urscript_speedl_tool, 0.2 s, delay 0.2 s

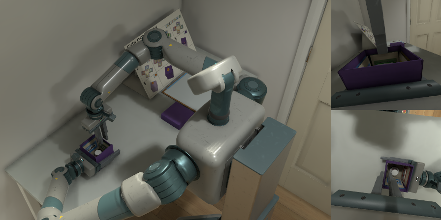R -271 1329 1079, 4 100 5, -65 6 -76, 18. L -256 1404 1097, 64 17 75, 76 0 -65, 101. Base. Camera 1431, 0 73 68, 100 0 0

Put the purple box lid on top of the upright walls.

speedl(in_tool([0.034, -0.132, -0.033, -0.02, 0.02, 0.00]), a=5) # right
rq_move(140) # right
speedl(in_tool([0.000, 0.002, -0.001, 0.00, 0.00, 0.00]), a=5) # left
rq_move(67) # left
set_base([0.000, 0.000, 0.00])
